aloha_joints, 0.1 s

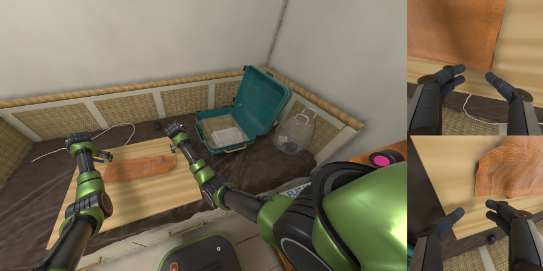R joints -19 33 78 -27 -104 -74, 680 -37 91, 25 29 -92, -5 96 29, 38, tips 0 -28 145, 12 27 147, -12 27 147. L joints 15 44 60 -19 -84 -112, 732 396 96, 15 -27 -95, 17 95 -25, 36, tips 0 27 145, 12 -26 147, -12 -26 147. Torso joints 308. Base. Head -18 46. Camera 111 -23 793, 66 -21 -72, -31 -95 0
[0.270, 0.760, 1.054, -0.339, -1.466, -1.955, 0.29, 0.000, 0.027, 0.145, 0.012, -0.026, 0.147, -0.012, -0.026, 0.147, -0.331, 0.571, 1.363, -0.470, -1.809, -1.299, 0.30, 0.000, -0.028, 0.145, 0.012, 0.027, 0.147, -0.012, 0.027, 0.147, 0.308, 0.000, 0.000, 0.000, -0.313, 0.803]

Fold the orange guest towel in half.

[0.304, 0.818, 0.905, -0.339, -1.380, -1.961, 0.29, 0.000, 0.027, 0.145, 0.012, -0.026, 0.147, -0.012, -0.026, 0.147, -0.348, 0.599, 1.300, -0.461, -1.853, -1.220, 0.30, 0.000, -0.028, 0.145, 0.012, 0.027, 0.147, -0.012, 0.028, 0.146, 0.308, 0.000, 0.000, 0.000, -0.313, 0.803]
